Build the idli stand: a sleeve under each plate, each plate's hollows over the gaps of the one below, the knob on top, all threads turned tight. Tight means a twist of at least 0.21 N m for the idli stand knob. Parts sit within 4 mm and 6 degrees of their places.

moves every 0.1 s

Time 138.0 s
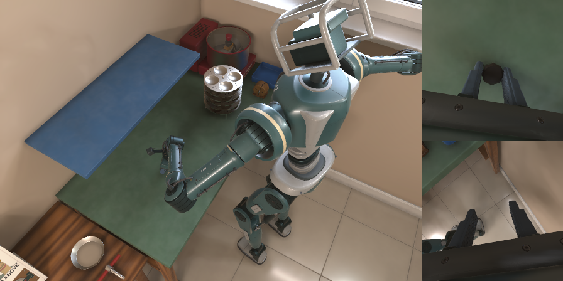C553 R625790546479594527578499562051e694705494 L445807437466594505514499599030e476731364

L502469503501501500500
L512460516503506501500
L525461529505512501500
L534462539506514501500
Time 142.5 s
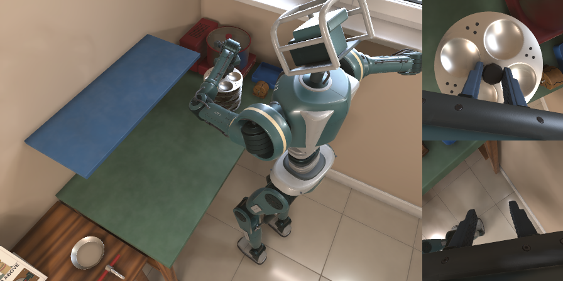C553 R625790546479594527578499562051e694705494 L514759539487594532592500538030e492724454

L500501500500512500506
L501502500500524500500
L501503500501530499500
L501503500501529499500
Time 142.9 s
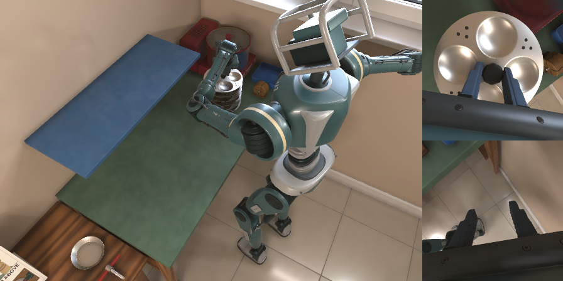C553 R625790546479594527578499562051e694705494 L514759539496594535599500512031e489724452

L501502500500524500500
L500502500500518500500
L500502500500510500500
hold
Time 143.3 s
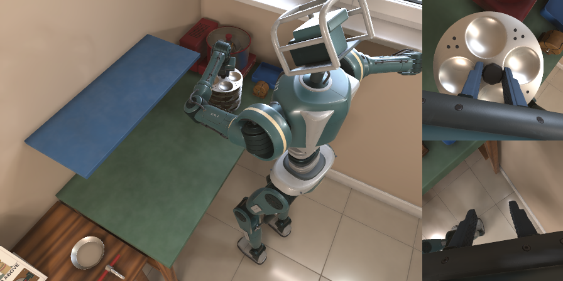C553 R625790546479594527578499562051e694705494 L515760539505594535599500485031e488723451

hold
L500502500500500500515
hold
hold
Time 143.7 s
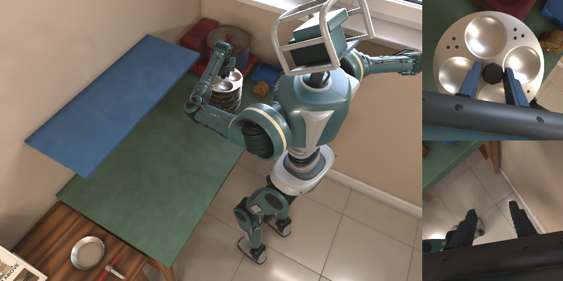C553 R625790546479594527578499562051e694705494 L515760539506594535599500484039e487724450

L500500500
L500497500498497500500
L500485499491481499500
L500472498483463499500
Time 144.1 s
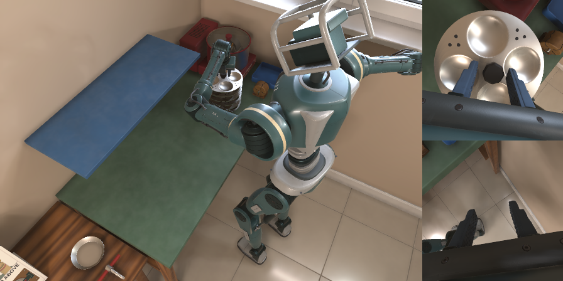C553 R625790546479594527578499562051e694705494 L514759539505594533599499488046e489722453

L500470498479453497500
L501477498480451494500e529468529
L500487498486449493500e520475519
L499494499492448495500e511483510
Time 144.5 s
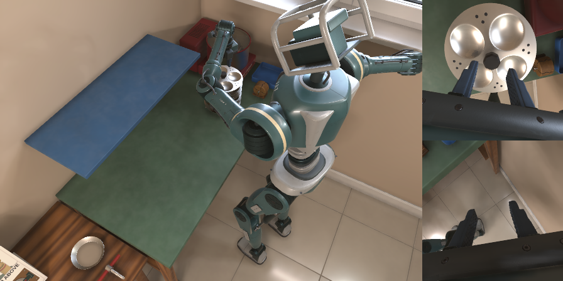C553 R625790546479594527578499562051e694705494 L515748538498600506585499553046e500709464

L499498499497447498500e504493504
L500499500499446500500
L500500500500446500500e499499500
L500500501500446500500
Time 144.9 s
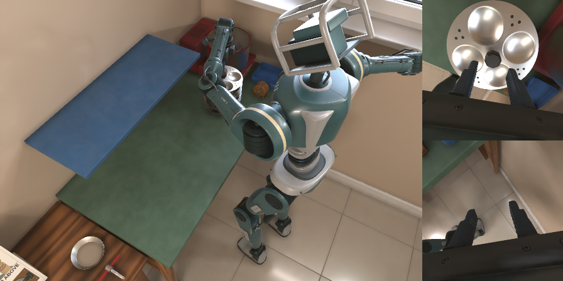C553 R625790546479594527578499562051e694705494 L515748538500600501515499599046e501707465

L499500500500446500500
L501501500499446500500e502501500
L500501500499447500500e499494501
L500502500499446500500
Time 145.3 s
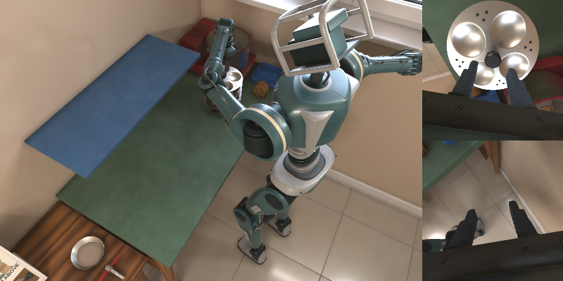C553 R625790546479594527578499562051e694705494 L514748538499600500450500587046e501707466

L499508500500446500500
L500518500500447500500
L500528500499447500500
L501532499499450500500
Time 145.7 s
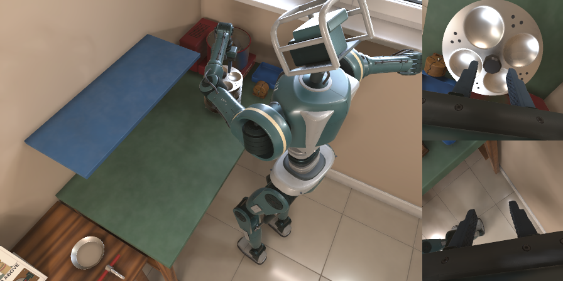C553 R625790546479594527578499562051e694705494 L514754538500600499402500518046e502712465

L501522499500468501500
L500509500
L500501500500498500500
L500500500
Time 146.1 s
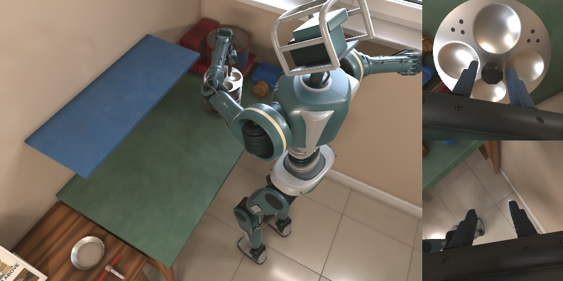C553 R625790546479594527578499562051e694705494 L514760538499600500401499489046e503715465

hold
L500500500500501500490
L500500501
L500500501500500500487
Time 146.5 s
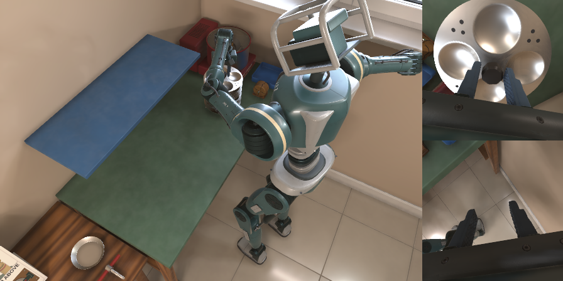C553 R625790546479594527578499562051e694705494 L514760538499600499401499490037e504715465

L500500501
L500500501500504500494
L500500501500522500500
L500501501501542500500
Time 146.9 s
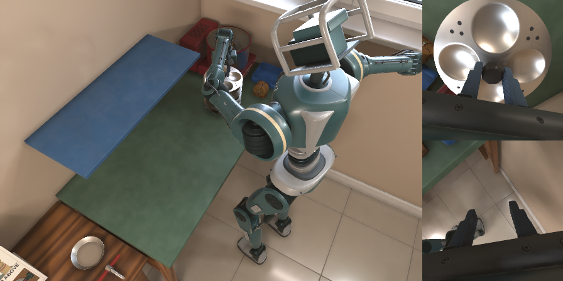C553 R625790546479594527578499562051e694705494 L514760538499600499400499501031e504715465

R500500501 L500501501501554500500
L500501501501557500500e494493499
L500501501500558500500
L500501501500556500500
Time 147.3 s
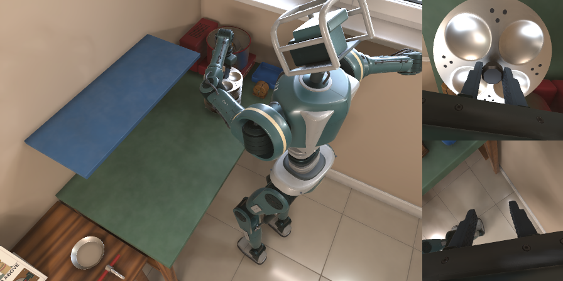C553 R625790546479594527578499562051e694705494 L514760538499600500431499573031e502712465

L500501501501547500500
L500501501501536499513
R500500500 L500501501500520499500
L500501500500507500500
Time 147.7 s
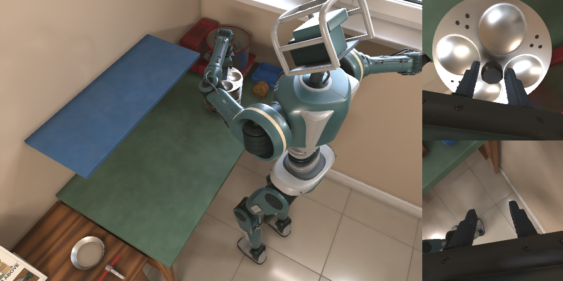C553 R625790546479594527578499562051e694705494 L514761539500600500477500597044e501712465

L500500500
L499500500500496500500
L499500500500477500500
L500499500500456500500
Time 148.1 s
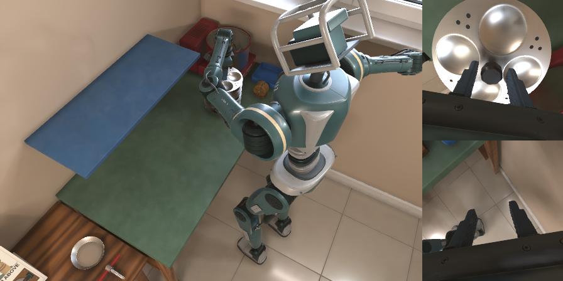C553 R625790546479594527578499562051e694705494 L514761539499600500466499594044e502712465

L501499500500445500500
L500499500499443500500
L500500500499442500500e503501501
L500500500499442500500
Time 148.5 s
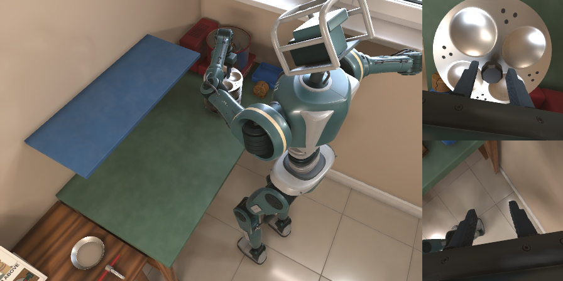C553 R625790546479594527578499562051e694705494 L514760539500600500413500550044e503714465

L500500500500443501500
L501500499500443500500
L501500500500443500500
L500500500499442500500
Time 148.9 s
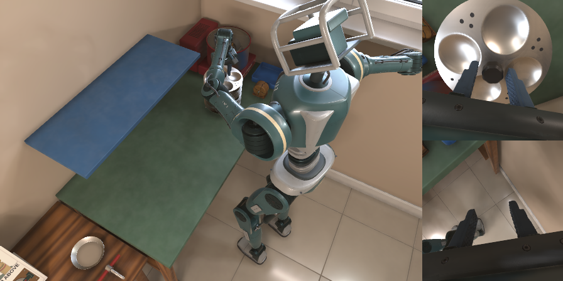C553 R625790546479594527578499562051e694705494 L514760538500600500405500470044e504716465

L500501500499442500500
L500500500500443500500e501503501
L500500500500442500500e498500500
L499500500499442500500
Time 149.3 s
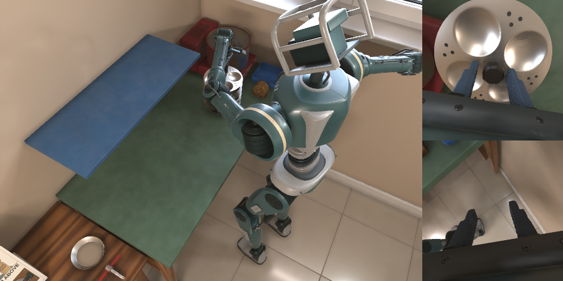C553 R625790546479594527578499562051e694705494 L514760538500600499458500409044e505717465

L500500500499443500500e501501500
L501500500500444500500e497499500
L500500500500452501500
L500500500500464500483
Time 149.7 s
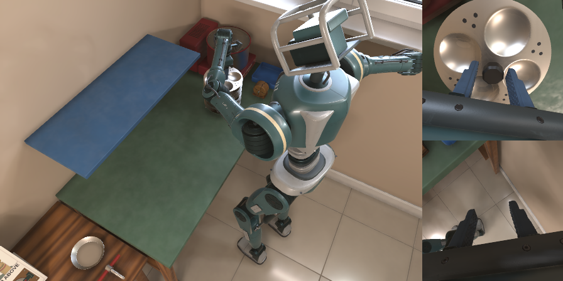C553 R625790546479594527578499562051e694705494 L514760539501600500536500407044e505717465

L500500500500480500500
L500500500
hold
L500500500500504500500
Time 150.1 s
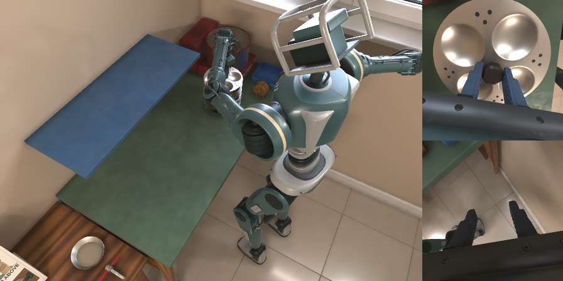C553 R625790546479594527578499562051e694705494 L514760538501600500558499419031e505718465

L500500500500523500495
L500501500500544500500
L499501500500555500500e496492500
L499501501501557500500
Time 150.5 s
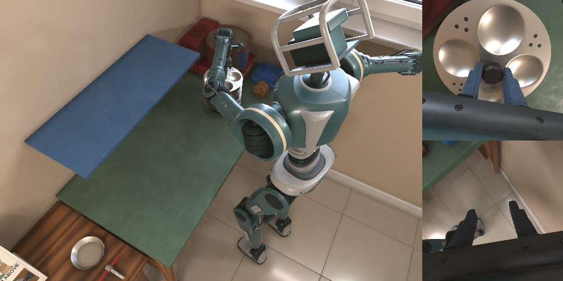C553 R625790546479594527578499562051e694705494 L515760538501600499510499400031e505716465

L499502501501558500500
L499501501501558500500
L499501501501557500500
L499501501501557499500
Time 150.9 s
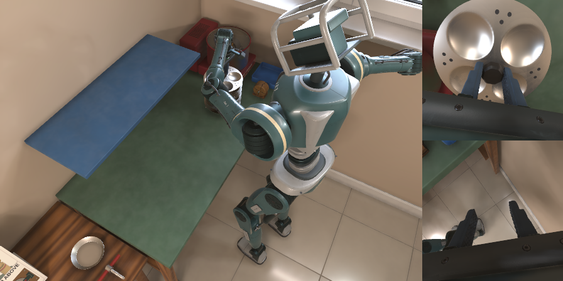C553 R625790546479594527578499562051e694705494 L514760538500600499433499425030e504714465

L500501501501557499500e496495500
L500501501501558499500
L500501501501558500500
L500501501501557499500
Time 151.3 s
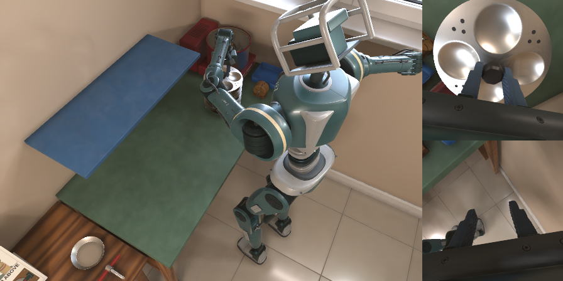C553 R625790546479594527578499562051e694705494 L514760538499600499400499498031e502712465

L500501501501558499500
L500501501501558499500e496495500
L500501501501557499500
L500501501501556499500
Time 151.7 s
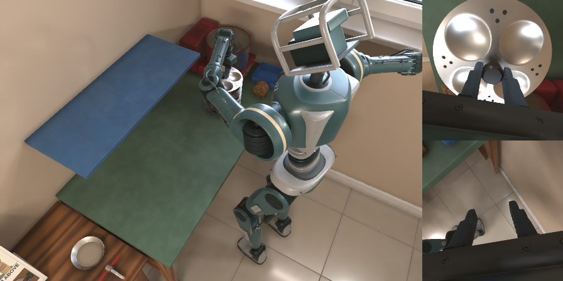C553 R625790546479594527578499562051e694705494 L514761538499600500431499572031e501711465

L500501501500547500500
L500501501500536500500
L500501501500520500500
L500501501500508500500
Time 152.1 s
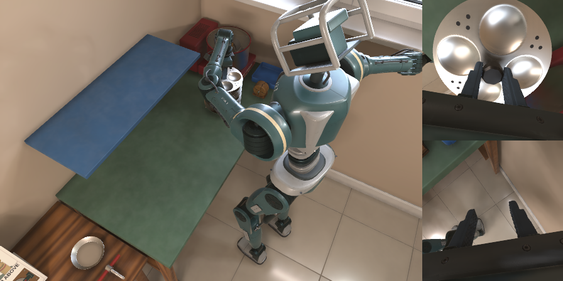C553 R625790546479594527578499562051e694705494 L514761538499600500477500597030e501710465

hold
hold
L500501501500499500513
hold
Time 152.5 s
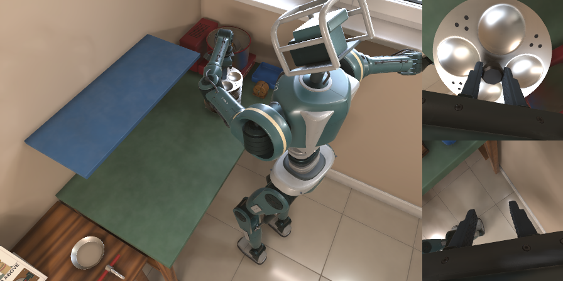C553 R625790546479594527578499562051e694705494 L514761538499600500478500598032e501710465

hold
hold
L500500500500496500500
L500500500500477500500
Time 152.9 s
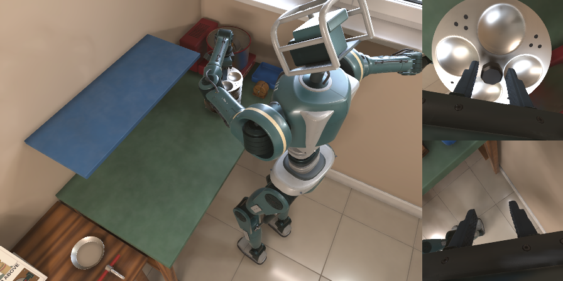C553 R625790546479594527578499562051e694705494 L514761539499600500476500597043e501710465

L500500500500456500500e500500500
L501499500500445500500
L500498500500443500500
L500500499499442500500
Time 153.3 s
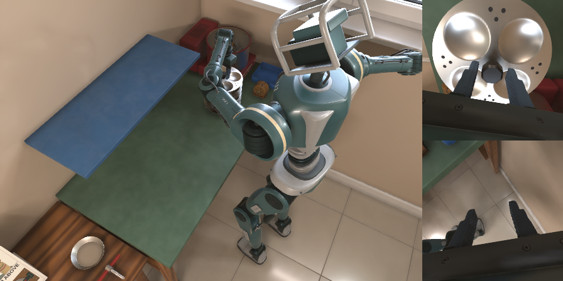C553 R625790546479594527578499562051e694705494 L514761539499600500419499558043e501711465

L500500500499442500500
L501500500500442500500
L500500499500442500500e500502501
Re501501498 L499500499499443500500
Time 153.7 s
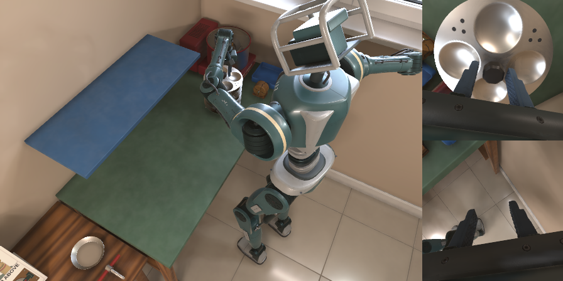C553 R625790546479594527578499562051e694705494 L515761538500600499402500480043e502713465

L499500500499442500500
L501501500500443500500
L501500500500442501500
L500500500499442500500
